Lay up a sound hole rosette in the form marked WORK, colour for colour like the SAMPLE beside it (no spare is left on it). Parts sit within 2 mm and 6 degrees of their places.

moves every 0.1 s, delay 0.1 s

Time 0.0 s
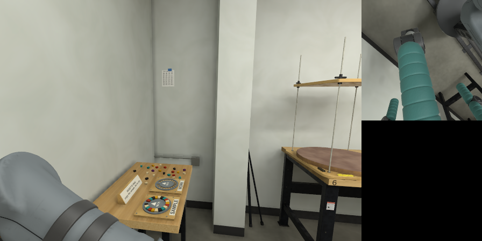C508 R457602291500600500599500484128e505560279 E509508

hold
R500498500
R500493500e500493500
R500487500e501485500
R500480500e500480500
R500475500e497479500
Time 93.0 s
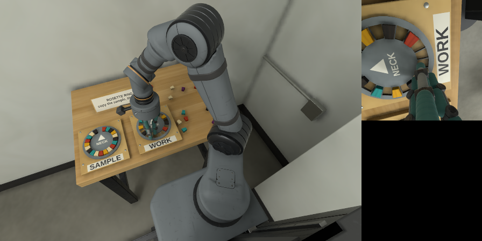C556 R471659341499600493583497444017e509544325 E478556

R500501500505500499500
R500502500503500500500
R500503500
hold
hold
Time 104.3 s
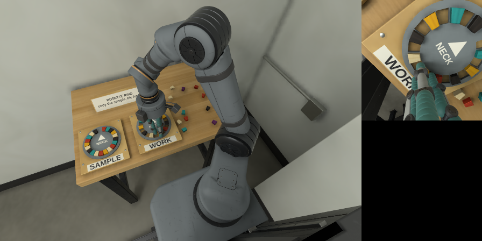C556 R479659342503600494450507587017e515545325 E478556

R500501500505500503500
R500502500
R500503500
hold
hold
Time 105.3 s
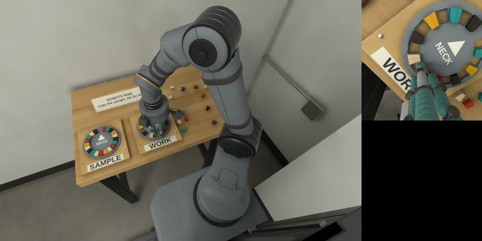C556 R479660342499600500450500587022e517545323 E478556

hold
hold
hold
R500496500
R500491501
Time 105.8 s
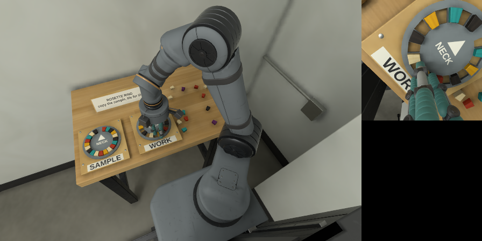C556 R479660342499600500450500587022e517544323 E478556

R501490506500503500500
R502492515500506500520
R504494530500508499500
R506495544500509499500
R507496550500510500500
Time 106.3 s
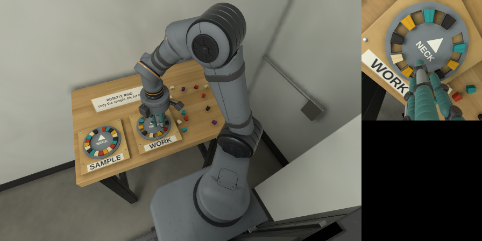C556 R481655354500600500460500592036e519545328 E478556

R508497551500510500500
R508498551501509500500
R507499551501508500500
R507500551501509499500
R508500551501509499500
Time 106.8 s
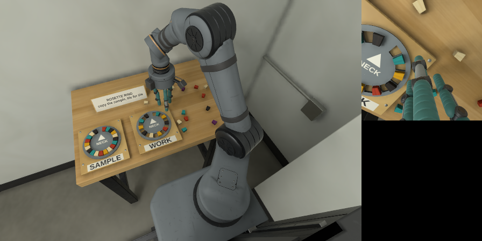C556 R485654382500600499477501597042e517551343 E478556

R507501551501509500500e499520529
R507502551502509500500
R508503550502509500500
R506504546501509500500
R504505533501509500500
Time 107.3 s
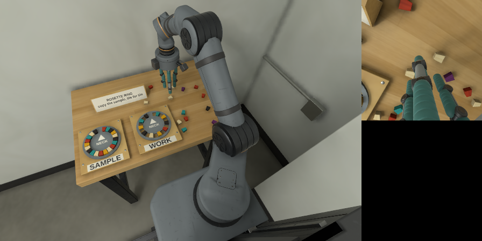C556 R489655407500600499493501600042e515561357 E478556

R502505519502507500500
R500502507
R500500502
hold
hold
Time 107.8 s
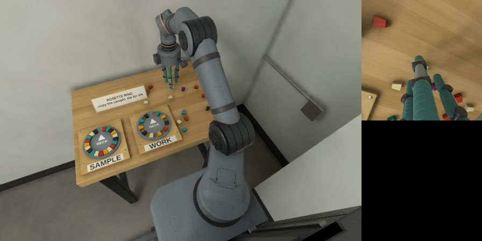C556 R490657415500600500501500600042e514566363 E478556

R502505500500500500488
R504510501
R503513501
R501512500
R500509500
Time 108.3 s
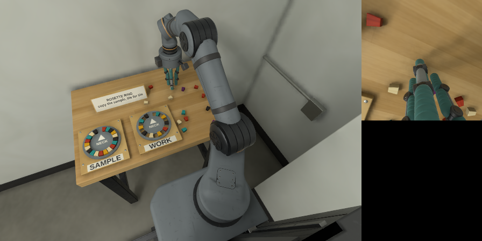C556 R491661415500600500501500600030e514568364 E478556

R500505500
hold
hold
R501500500500500500483
hold
R500500500
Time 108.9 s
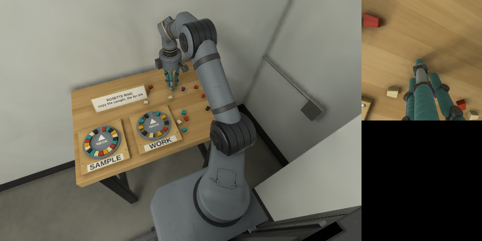C556 R492663415500600500501500600029e514568365 E478556

hold
hold
hold
hold
R500500500500500500494
hold
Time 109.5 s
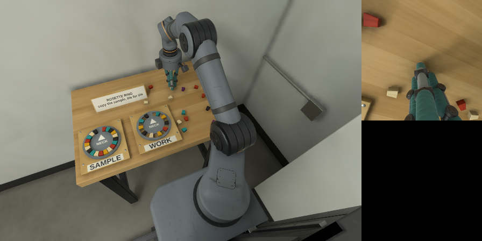C556 R492663415500600500501500600017e514568364 E478556

hold
hold
hold
R500494500
R500489499500501500500
R500486496500505499500
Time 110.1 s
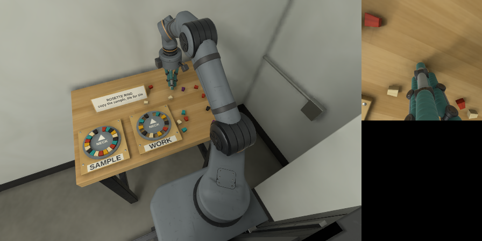C556 R491660415500600500501500600017e514567364 E478556

R499486489499511498500
R496486473498519498500
R494487457498524498500
R495489450498524497500
R495492449498523497500
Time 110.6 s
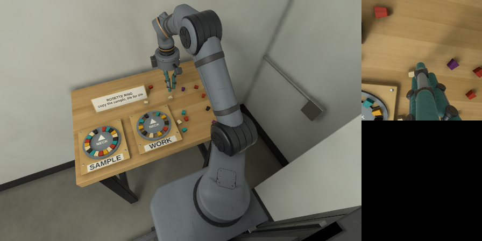C556 R489653398503600498536501593017e515557353 E478556

R494496449498522497500
R495498448498522497500
R495499448498522497500
R494500448498522497500
R493501449498522496500e500492478
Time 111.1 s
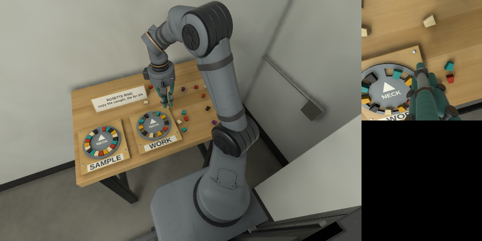C556 R486652370506600495571499570017e516547337 E478556

R494502449499522496500
R495504450499524496500
R494505454499525496500
R495505469499520496500
R498505484499514497500
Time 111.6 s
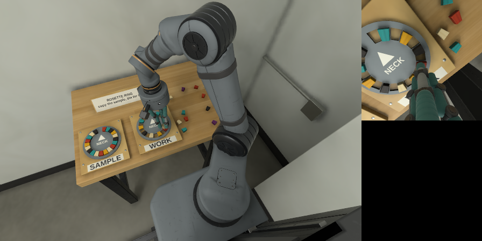C556 R483654346511599491594493535017e514545328 E478556

R500503495499507499500
R500501499
hold
hold
R500504500
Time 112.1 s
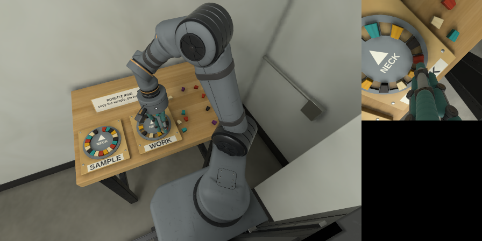C556 R483655344511599489595492529017e513545328 E478556

R500508500500500501500
R499509500
R499507500
R500504500
R500502501
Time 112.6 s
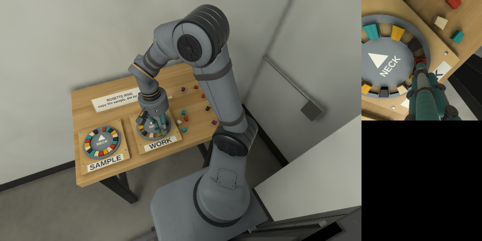C556 R483659344511599489596493529017e512546329 E478556

R499501501
R497501502
R497501503501500501500
R498501502503500503500
R500501500505500506500
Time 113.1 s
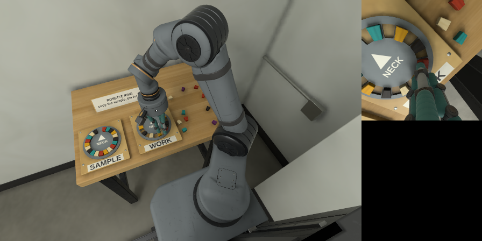C556 R482659345509599491596494528017e513546328 E478556

R500501499506500507500
R500501499505500506500
R500501499503500504500
hold
R500501500500500500500
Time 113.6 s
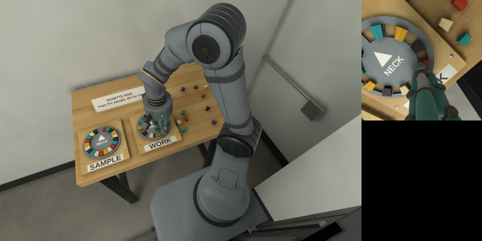C556 R482659345499600500596501528017e518544324 E478556

hold
hold
R500500500
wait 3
R500500500500500500510
R500500500500500500505
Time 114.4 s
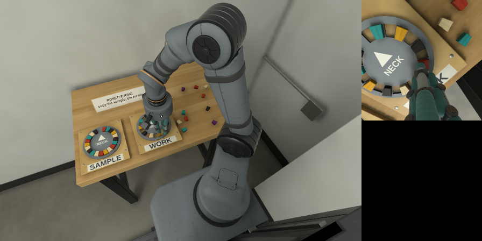C556 R483659345500600500596501528017e519544324 E478556

hold
hold
hold
hold
R500498500
R501495501
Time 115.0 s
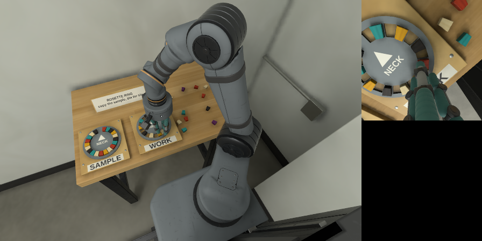C556 R483659345500600500596501528022e519543324 E478556

R505493506
R511493513500500500520
R521494525
R529495535500501500500
R533496539
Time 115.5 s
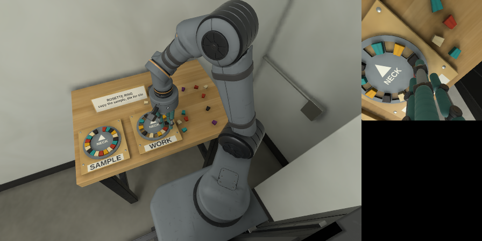C556 R490656353499600500596501528032e523543325 E478556

R533498539
R533499539
R533499539501501499500
R534499539
R533500539
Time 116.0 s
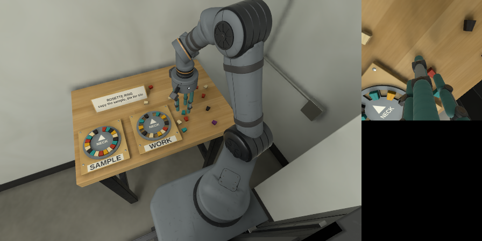C556 R510654376499600499596501527042e533546336 E478556

R533501539
R533502539
R532503538501501499500
R530503536
R522504527
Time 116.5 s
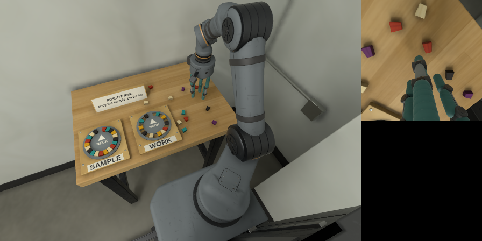C556 R526655395500600499597500526042e539550346 E478556

R514505516501501500500
R506503507
hold
hold
hold
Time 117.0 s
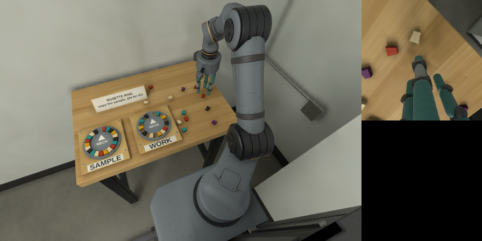C556 R532657402500600500597500525042e542554351 E478556

hold
R501505499500501500488
R502511498500503500500
R501513498
R500512499
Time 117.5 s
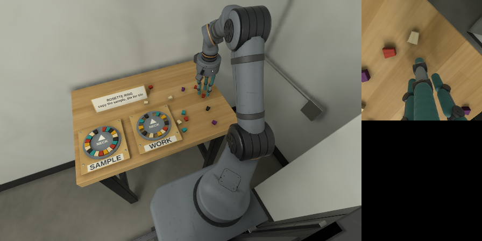C556 R532660401500600500597500523031e542555352 E478556

R500508500
R500504500
hold
hold
R500500500500500500483
hold
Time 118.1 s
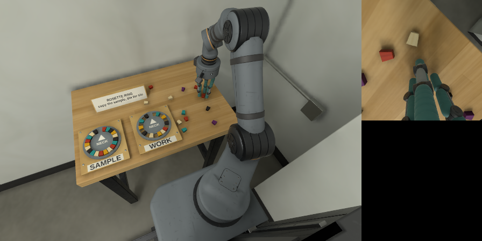C556 R532663401500600500597500523030e541556353 E478556

hold
hold
hold
hold
hold
R500500500500500500494
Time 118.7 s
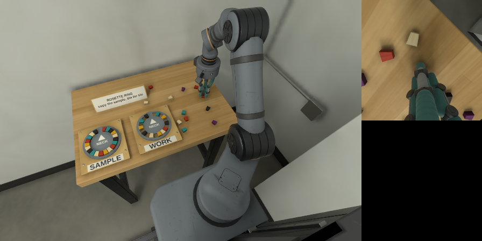C556 R532663401500600500597500523017e541556353 E478556

hold
hold
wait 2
R500495500
R499490499
R496486498501499500500
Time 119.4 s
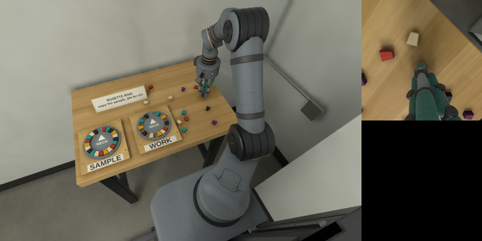C556 R532662401500600500597500523017e542556353 E478556

R490485495501497500500
R477486488502495500500
R465487482503493500500e487489480
R459489479502493499500e484491480
R458492478502494500500
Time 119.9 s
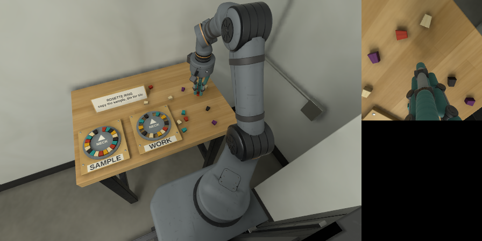C556 R520654395500600505595499531017e536549343 E478556

R457496478502494500500
R457498478502494500500
R457499478502495500500
R457500478502495501500
R457500479502494501500
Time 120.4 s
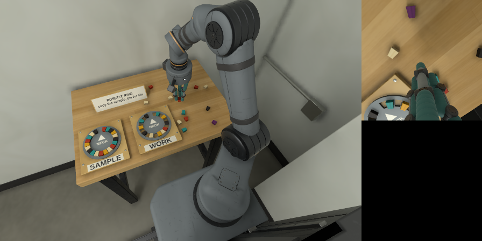C556 R496652383500600509591496541017e525546336 E478556

R457501479502494500500
R458503479503493499500
R461505480503493500500
R472505485502494500500
R484505491502496500500
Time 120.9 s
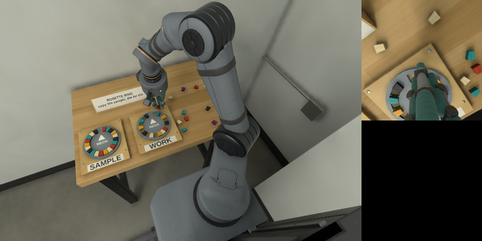C556 R474654372499599514586493551017e512547332 E478556

R493503497501498501500
R498501499500499501500
hold
hold
R500504500
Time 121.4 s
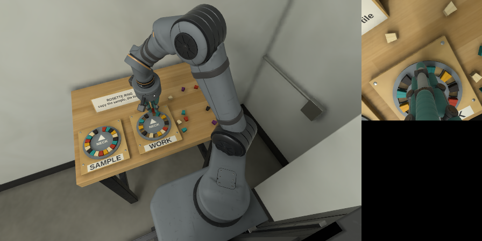C556 R471655370498599515584493554017e511547331 E478556

R500508499
R500509500
R500508500
R500505500
R500502499
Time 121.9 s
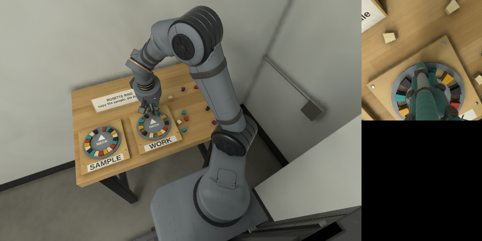C556 R471658370499599515584493554017e509548332 E478556

R500501498
R500500497
R500501497498500499500
R500501498495500499500
R500501500492500500500
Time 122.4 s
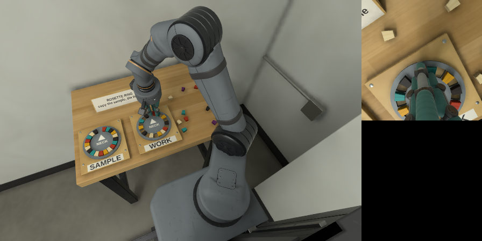C556 R471659369499599514584493554017e509548332 E478556

R500501501491500500500
R500501501492500500500
R500501500495500500500
R500501500498500500500
hold
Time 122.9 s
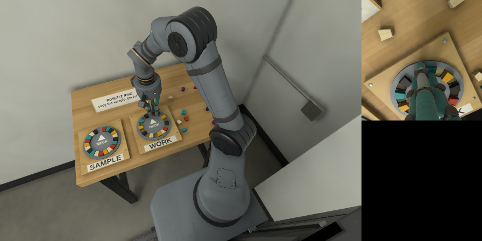C556 R471659369499600500584501554017e507551338 E478556

hold
R500500500500500500510
R500500500500500500504
hold
R500501500
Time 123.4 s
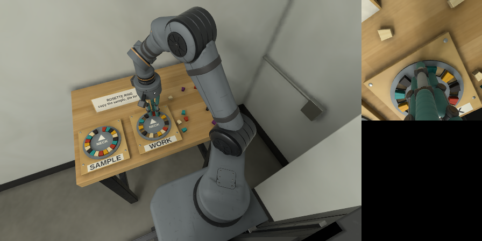C556 R471659369499600500584501554025e507551338 E478556

hold
hold
hold
hold
hold
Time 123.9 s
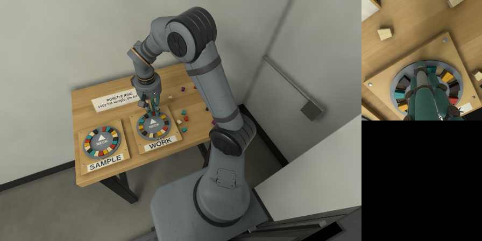C556 R471659369500600500584500554021e507551338 E478556

R500498500
R501495501
R507493505500499500500
R515493512500498500521
R527494522500497500500
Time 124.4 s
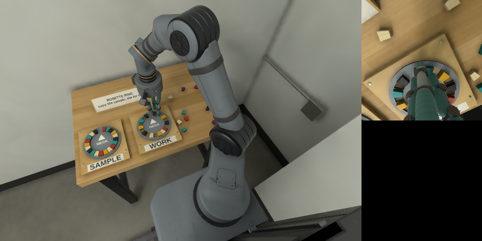C556 R475657372499600500583500556022e510550338 E478556

R538495529500497500500
R544496532500497500500
R544497533500497500500
R543498533500497499500
R544499533500497499500
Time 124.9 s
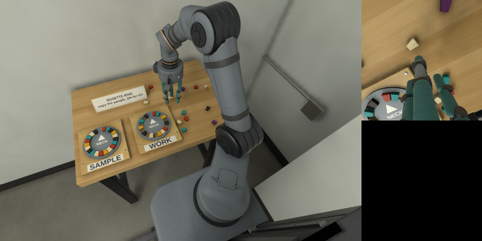C556 R495655387499600500580501560042e521550344 E478556

R544500532500497500500e524510517
R544501532500497500500e524511517
R544501533501497499500e521511517
R543501533501497499500
R541502532501497500500
